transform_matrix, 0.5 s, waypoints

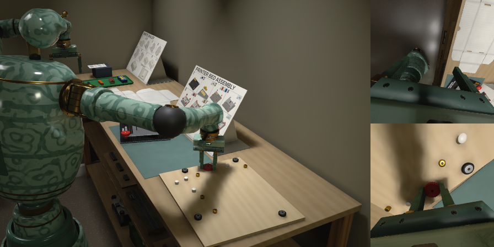R 377 -536 24, 1 1 -100, -41 91 0, 36. L 463 286 239, 0 0 -100, 78 -62 0, 110. Base. Camera -659 -1074 720, 78 48 -41, 53 -85 1
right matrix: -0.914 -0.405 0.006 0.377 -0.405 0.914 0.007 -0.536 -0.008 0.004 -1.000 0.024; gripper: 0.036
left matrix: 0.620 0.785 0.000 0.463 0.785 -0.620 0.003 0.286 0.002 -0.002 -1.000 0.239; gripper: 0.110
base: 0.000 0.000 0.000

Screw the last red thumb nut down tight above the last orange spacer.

right matrix: -0.914 -0.405 0.001 0.379 -0.405 0.914 0.008 -0.531 -0.004 0.007 -1.000 0.058; gripper: 0.000
left matrix: 0.622 0.783 -0.003 0.463 0.783 -0.622 0.009 0.286 0.005 -0.008 -1.000 0.239
